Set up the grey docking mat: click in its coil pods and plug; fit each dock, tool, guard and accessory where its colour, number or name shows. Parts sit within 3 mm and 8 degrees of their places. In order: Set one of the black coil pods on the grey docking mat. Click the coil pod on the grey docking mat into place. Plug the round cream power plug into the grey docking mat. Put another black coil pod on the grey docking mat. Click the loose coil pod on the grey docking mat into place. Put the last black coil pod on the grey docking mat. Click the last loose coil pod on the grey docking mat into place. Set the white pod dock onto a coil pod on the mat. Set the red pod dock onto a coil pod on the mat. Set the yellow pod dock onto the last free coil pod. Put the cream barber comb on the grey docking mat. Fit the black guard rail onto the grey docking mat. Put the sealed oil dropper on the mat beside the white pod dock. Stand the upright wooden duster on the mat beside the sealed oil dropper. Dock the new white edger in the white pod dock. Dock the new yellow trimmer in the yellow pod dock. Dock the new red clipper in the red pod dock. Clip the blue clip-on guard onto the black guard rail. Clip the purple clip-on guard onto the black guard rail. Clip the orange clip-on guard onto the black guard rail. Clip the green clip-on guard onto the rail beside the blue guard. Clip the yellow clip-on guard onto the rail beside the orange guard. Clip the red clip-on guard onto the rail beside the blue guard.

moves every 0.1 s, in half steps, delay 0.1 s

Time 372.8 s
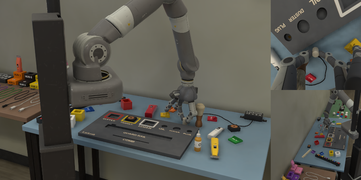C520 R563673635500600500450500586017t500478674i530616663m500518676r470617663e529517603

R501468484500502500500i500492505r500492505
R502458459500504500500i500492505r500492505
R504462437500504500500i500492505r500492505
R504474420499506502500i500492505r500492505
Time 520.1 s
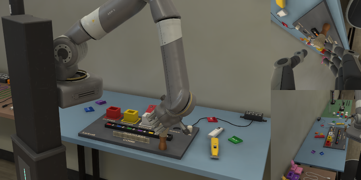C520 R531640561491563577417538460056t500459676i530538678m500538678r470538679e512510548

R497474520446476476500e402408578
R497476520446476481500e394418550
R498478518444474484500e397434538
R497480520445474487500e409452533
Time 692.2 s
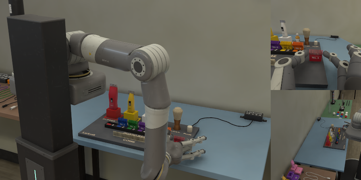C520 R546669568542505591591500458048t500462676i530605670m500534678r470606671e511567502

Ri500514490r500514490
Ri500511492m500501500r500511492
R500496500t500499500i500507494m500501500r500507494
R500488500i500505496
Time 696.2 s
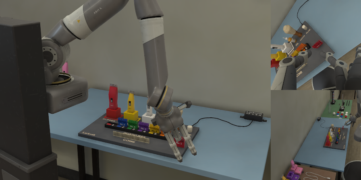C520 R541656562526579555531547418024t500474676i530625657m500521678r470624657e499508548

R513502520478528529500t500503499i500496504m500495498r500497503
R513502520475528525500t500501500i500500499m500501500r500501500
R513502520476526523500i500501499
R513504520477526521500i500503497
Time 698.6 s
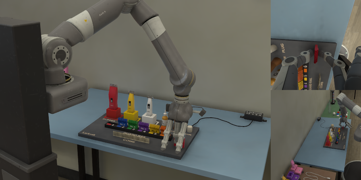C520 R548670572500600500459500409010t500481676i530625657m500515678r470625657e491526603

Rt500504500m500495500
Rt500501500m500498499
Rt500503499i500495504m500494497r500497503
Ri500493506r500494505
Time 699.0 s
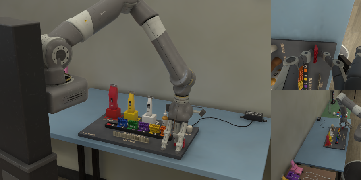C520 R548670572500600500459500409006t500483676i530624657m500513678r470625657e491526603

R500492500t500504498i500492506m500493497r500492507
R500478500i500492506r500493506
R489456507i500492506r500494505
R472436518i500492505r500497503
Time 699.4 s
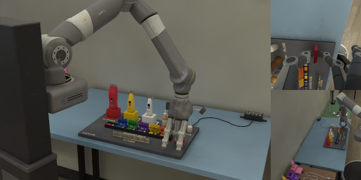C520 R548667572500600500459500409005t500484675i530615665m500512678r470617664e490524603

R447436536501500503500i500493505
R426452551
R414470560501500503500
R407480563501500503500
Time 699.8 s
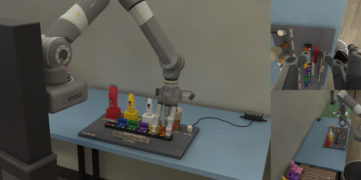C520 R535655581500600500459500409005t500484675i530607670m500512678r470613666e477512606

R406486562501500506500
R406488562
R407488563
R407488563502498504500
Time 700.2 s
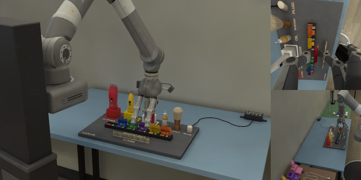C520 R514651595498600501459500409005t500484675i530607671m500512678r470613667e460504610

R406488562
R408488561500500504500
R407490563501500506500
R405494563
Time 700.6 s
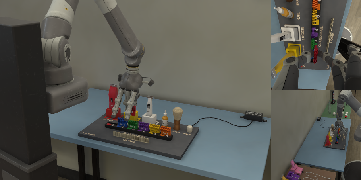C520 R493649609495600502460500409005t500484675i530607671m500512678r470613667e442498611

R412508559
R425532550501500503500
R451550533
R482560515
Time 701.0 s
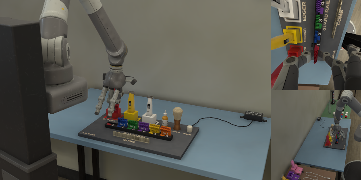C520 R474653621494600502460499408005t500484675i530607671m500512678r470613667e429498613

R499554502
R503540499
R500522500
R500508500
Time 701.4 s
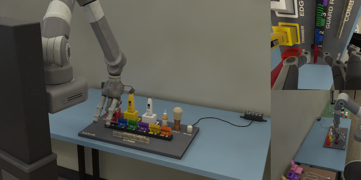C520 R473664622493600502460499408005t500484675i530607671m500512678r470613667e433506620

hold
hold
R500500500502500501500
R498508499503500499500
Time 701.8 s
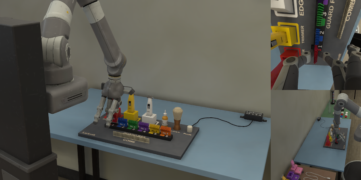C520 R473664622493600503460500408005t500484675i530607671m500512678r470613667e434506621

R499514497504502498500
R500512496
R502506497
R501504498499500497500
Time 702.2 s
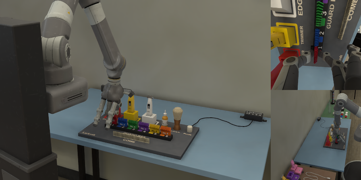C520 R473666622494600505459502409005t500484675i530607671m500512678r470613667e437507621

R500504500498500496500
R497504501498500496500
R499506502499500494500
R497510501497500493500
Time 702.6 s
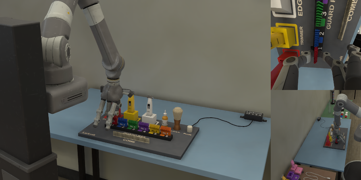C520 R473667622497600503459502409005t500484675i530607671m500512678r470613667e435508622

R494510501497500493500
R497506501
R500502500498500499500
hold
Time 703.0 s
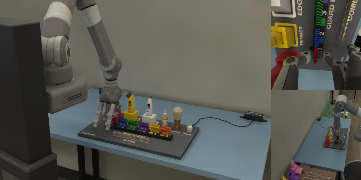C520 R473669622501600502459502409005t500484675i530607671m500512678r470613667e433509624

hold
Rt500503499m500495498r500500499
Rt500501500m500498500
Rt500499500m500501500r500501499
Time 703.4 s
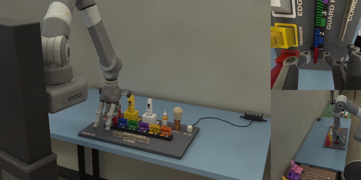C520 R473669622501600501459501409005t500484675i530607671m500512678r470611668e432510624

Rt500498500m500502500
Rt500496500m500503500
Rt500495500m500504500
Rt500488500i500509494m500513500r500510493
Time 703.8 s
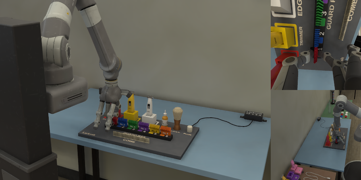C520 R473669622501600501459501409011t500481676i530607671m500515678r470609670e432510624

Rt500481500i500513491m500520500
Rt500483500i500513490m500519500r500507495
Rt500488500i500509492r500505496
Rr500505496
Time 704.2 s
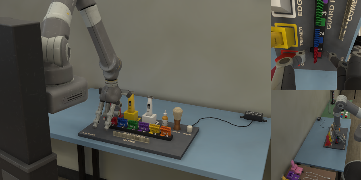C520 R473669622501600501459501409047t500464676i530619662m500534678r470616664e432510624

Rr500506495
Ri500509492r500506494
hold
Ri500505496r500504497
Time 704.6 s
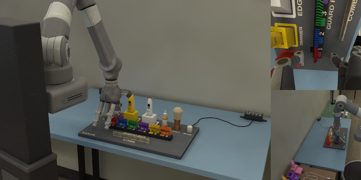C520 R473669622501600501459501409054t500460676i530621660m500538678r470621660e432510624

Ri500502498r500503497
R500496500r500504496
R499482497r500502498
R497462493
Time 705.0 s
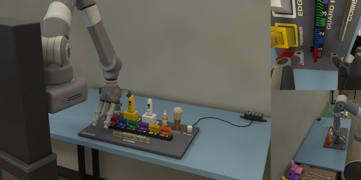C520 R473668622501600501459501409055t500460676i530624657m500538678r470624657e432509624

R494432487
R492406483
R489396479
R489396479
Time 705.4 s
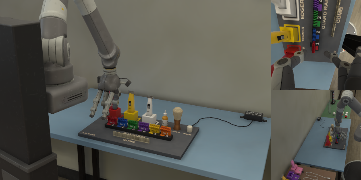C520 R471651619501600502459502409055t500460676i530625657m500538678r470625657e425498613

R491402480
R491410480e477440392
R493420481e499444384
R498442485e501464414
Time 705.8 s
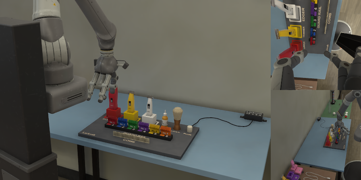C520 R469630615501600502459502409055t500460676i530625657m500538678r470625657e416483590

R496466491e498482450
R497484498e495492481
R500496500
hold
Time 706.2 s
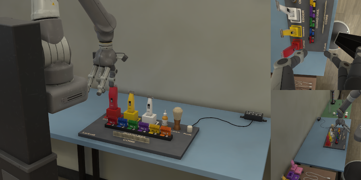C520 R468623613501600501459502409055t500460676i530625657m500538678r470625657e417477576

hold
hold
hold
hold
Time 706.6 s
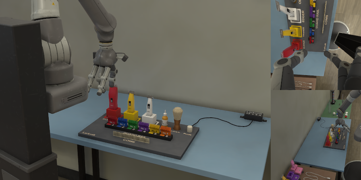C520 R469623613501600501459501409055t500460676i530625657m500538678r470625657e417477577

hold
hold
hold
hold
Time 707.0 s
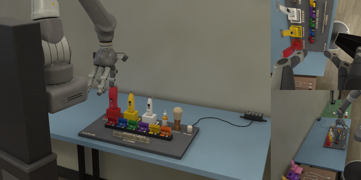C520 R469623613501600501459501409055t500460676i530625657m500538678r470625657e417477577

done
